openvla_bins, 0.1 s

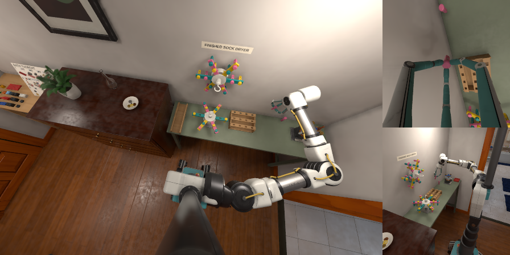R 616 -149 928, 12 5 99, -83 56 7, 17, tips 0 -14 198, 13 8 199, -12 8 199. Base. Camera 1850, -1 -36 -93

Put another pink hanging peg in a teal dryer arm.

109 124 118 132 128 124 3 128 128 128 128 128 128 128 128 128 128 128 128
